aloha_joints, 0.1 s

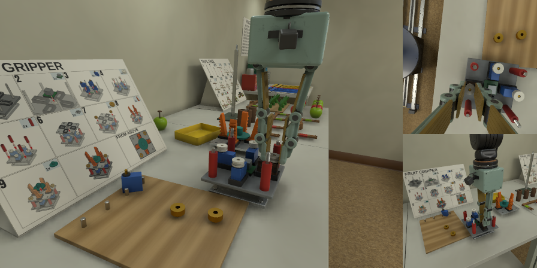R joints 29 43 117 0 20 -93, 622 -329 104, 0 0 -100, 91 -43 0, 22. Torso joints 158. Base. Camera 758 120 278, 3 -95 -31, -100 -3 2
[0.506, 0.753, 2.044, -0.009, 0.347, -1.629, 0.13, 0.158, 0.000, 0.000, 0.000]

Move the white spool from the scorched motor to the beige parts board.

[0.506, 0.740, 2.045, -0.008, 0.358, -1.630, 0.00, 0.158, 0.000, 0.000, 0.000]
